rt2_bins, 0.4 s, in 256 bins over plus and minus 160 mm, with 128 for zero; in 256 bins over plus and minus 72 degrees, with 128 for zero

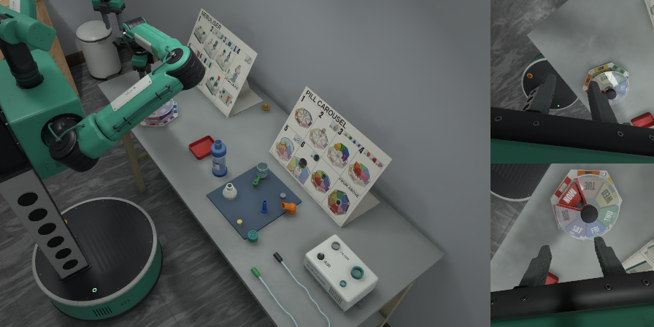R 442 64 222, 1 0 -100, 64 77 1, 60. L 443 322 312, 0 -1 -100, 71 -70 1, 44. Base. Camera 1 -1215 1239, 38 53 -76, 82 -57 1

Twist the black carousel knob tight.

1 128 128 128 128 128 128 117 128 128 128 128 128 128 152 128 128 128
